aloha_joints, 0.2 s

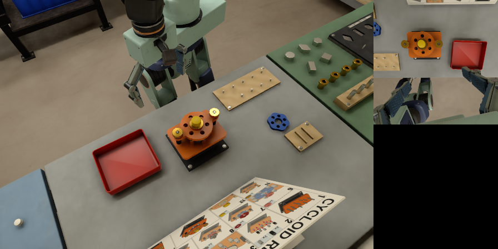R joints 3 6 -54 130 7 47 -61, 228 -272 208, 0 0 -100, 0 -100 0, 138. Torso joints 422. Base. Camera 578 -511 682, -39 36 -85, 72 69 -4
[0.049, 0.110, -0.934, 2.260, 0.117, 0.821, -1.060, 1.00, 0.422, 0.000, 0.000, 0.000]

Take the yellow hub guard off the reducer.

[0.051, 0.105, -0.936, 2.263, 0.117, 0.819, -1.065, 1.00, 0.422, 0.010, -0.001, 0.009]
